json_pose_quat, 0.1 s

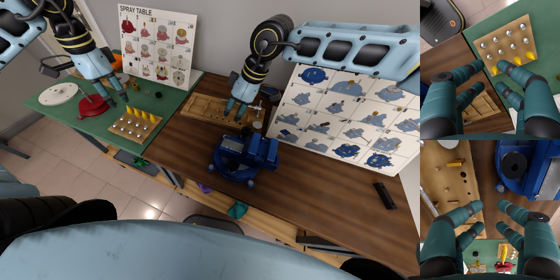R 469 2 122, 3 21 -98, -98 21 2, 18, tips 18 -17 131, 19 17 131, -19 17 131, -19 -17 131. L 400 350 181, 0 0 -100, 62 79 0, 16, tips 19 17 131, 19 -16 131, -19 -16 131, -19 16 131. Base. Camera 123 15 456, 55 11 -83, 19 -98 0
{"right": {"position": [0.469, 0.002, 0.122], "rotation": [0.076, -0.623, 0.775, 0.074], "gripper": 0.018, "thumb": [0.018, -0.017, 0.131], "index": [0.019, 0.017, 0.131], "middle": [-0.019, 0.017, 0.131], "ring": [-0.019, -0.017, 0.131]}, "left": {"position": [0.400, 0.350, 0.181], "rotation": [0.001, 0.326, 0.945, 0.000], "gripper": 0.016, "thumb": [0.019, 0.017, 0.131], "index": [0.019, -0.016, 0.131], "middle": [-0.019, -0.016, 0.131], "ring": [-0.019, 0.016, 0.131]}, "base": [0.000, 0.000, 0.000]}

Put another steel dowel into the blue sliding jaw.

{"right": {"position": [0.510, 0.037, 0.089], "rotation": [0.073, -0.625, 0.775, 0.060], "middle": [-0.019, 0.016, 0.131]}, "left": {"rotation": [0.001, 0.326, 0.945, -0.001], "thumb": [0.019, 0.016, 0.131]}}
